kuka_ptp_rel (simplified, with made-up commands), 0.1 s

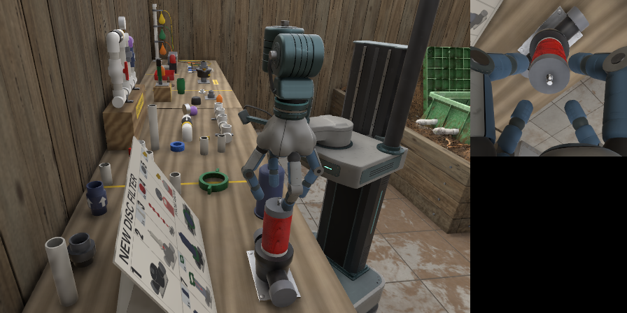R joints 16 -55 45 45 -26 91 -90, 582 284 222, 0 0 -100, -90 43 0, 67, tips 0 -43 157, 43 0 157, 0 43 158, -42 0 157. Torso joints 573. Base. Camera 990 677 558, -54 -73 -43, -81 58 4

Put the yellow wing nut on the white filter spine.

PTP_REL {A1 -1.38, A2 2.72, A3 -0.09, A4 0.19, A5 -7.01, A6 -0.09, A7 5.67}
GRIP(65.3)
SET_thumb({thumb_x 0.0, thumb_y 2.4, thumb_z -0.1})
SET_index({index_x -2.9, index_y 0.0, index_z 0.0})
SET_middle({middle_x 0.0, middle_y -3.4, middle_z 0.0})
SET_ring({ring_x 2.6, ring_y 0.0, ring_z 0.0})
